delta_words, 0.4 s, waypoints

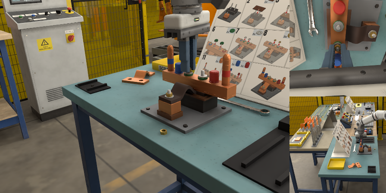R 92 168 613, 1 100 0, -71 1 -70, 12. Base. Camera 1120, -2 36 93, 100 6 0

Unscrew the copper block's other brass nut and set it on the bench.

R down 1 near 1 tipnear 1 ccw 31 open 15 B500500500
